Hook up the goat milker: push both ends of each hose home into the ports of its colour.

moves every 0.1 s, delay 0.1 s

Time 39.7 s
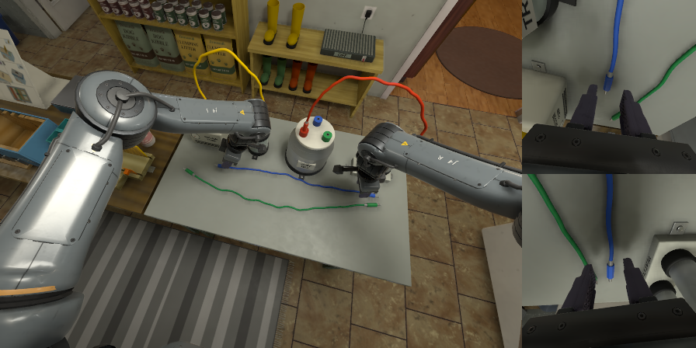C565 R590674318532595498505500600041e593567265 L466673344463593506484500401035e442566307

R509497504500500496500
hold
hold
hold
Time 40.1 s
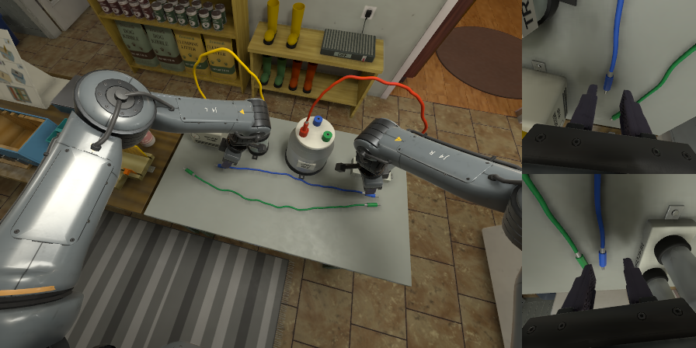C565 R593673319537593498505500600041e592567266 L466673344463593506484500401035e442566307

R503506498500504500493 L498506501
R506512495500508500500 L495512501
R507517493500510500500 L493516501
R508518494500512500500 L492518501
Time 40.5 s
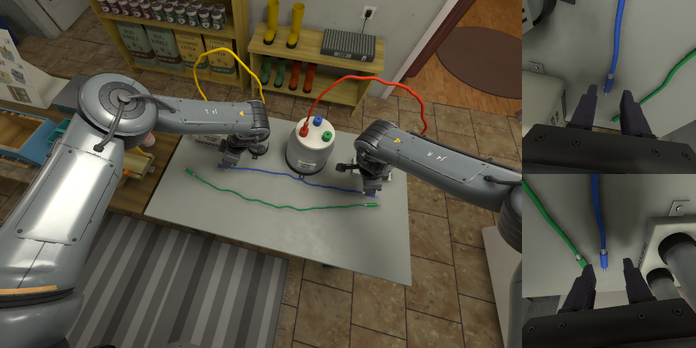C565 R594675318537593496511500599035e592569266 L465676344463593506484500401035e442568307

R508518496500509500500 L493518501
R507516497500505500500 L494516501
R506513498 L495513501
R504509499 L496509501
